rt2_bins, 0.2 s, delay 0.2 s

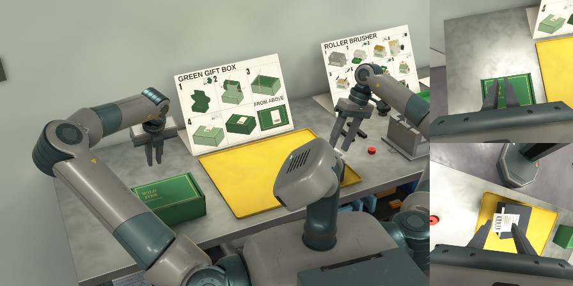R 650 -361 956, -9 37 -93, -22 90 38, 58. L 670 251 1031, 34 4 -94, 11 -99 0, 16. Base. Camera -633 371 1947, 81 -20 -56, -26 -96 -5

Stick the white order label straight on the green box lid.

0 128 130 126 128 128 130 140 128 128 128 128 128 128 223 128 128 128
